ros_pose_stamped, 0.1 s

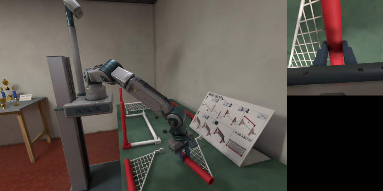R 496 -521 61, 25 6 -97, -94 -22 -25, 29. Base. Camera 223 -984 492, 19 95 -24, 98 -20 -4
pose: {position: {x: 0.4961, y: -0.5212, z: 0.0611}, orientation: {x: -0.777, y: 0.616, z: -0.079, w: 0.100}}
gripper: {position: 0.0287}
base: {forward: 0.0000, left: 0.0000, turn_left: 0.000}

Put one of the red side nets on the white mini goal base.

pose: {position: {x: 0.4964, y: -0.5213, z: 0.0632}, orientation: {x: -0.777, y: 0.616, z: -0.078, w: 0.101}}
gripper: {position: 0.0000}
